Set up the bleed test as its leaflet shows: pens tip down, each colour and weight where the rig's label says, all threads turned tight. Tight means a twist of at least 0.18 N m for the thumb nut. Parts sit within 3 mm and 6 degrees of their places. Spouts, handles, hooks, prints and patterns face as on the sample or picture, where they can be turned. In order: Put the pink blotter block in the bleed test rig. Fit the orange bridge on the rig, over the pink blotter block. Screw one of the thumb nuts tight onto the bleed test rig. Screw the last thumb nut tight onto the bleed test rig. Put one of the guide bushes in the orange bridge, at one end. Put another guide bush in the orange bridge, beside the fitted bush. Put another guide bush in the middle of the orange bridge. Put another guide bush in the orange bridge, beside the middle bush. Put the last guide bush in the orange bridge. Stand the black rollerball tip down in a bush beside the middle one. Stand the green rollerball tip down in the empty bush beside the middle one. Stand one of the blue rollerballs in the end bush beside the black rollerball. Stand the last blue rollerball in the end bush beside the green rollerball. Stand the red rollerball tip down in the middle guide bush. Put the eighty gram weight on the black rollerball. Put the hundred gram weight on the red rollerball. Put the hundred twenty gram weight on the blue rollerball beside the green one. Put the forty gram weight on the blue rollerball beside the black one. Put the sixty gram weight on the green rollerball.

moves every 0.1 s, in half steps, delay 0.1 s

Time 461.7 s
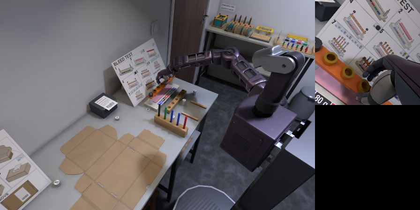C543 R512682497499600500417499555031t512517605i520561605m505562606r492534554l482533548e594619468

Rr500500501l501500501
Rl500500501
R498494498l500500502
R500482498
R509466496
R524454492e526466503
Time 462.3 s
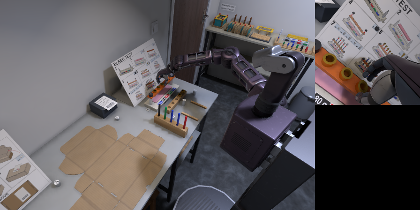C543 R512680497499600500417499555031t512517605i520561605m505562606r492534555l482533550e594619468

R547468487
R572498483
R590526479498498498500
R598538478
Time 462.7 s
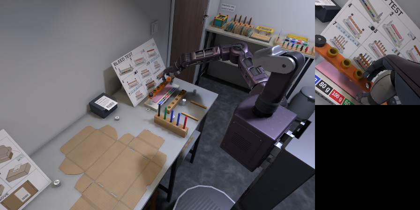C543 R523677495499600501417499555031t512517605i520561605m505562606r492534555l482533550e604613470

R590546479
R575552482e572536508
R549550487e550540505
R524542492
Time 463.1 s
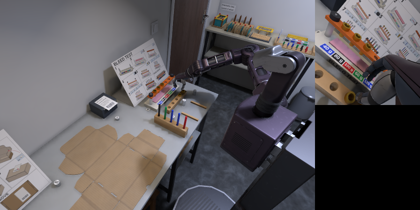C543 R540687491500600500416500555031t512517605i520561605m505562606r492534555l482533550e620616472

R507526495
hold
hold
hold
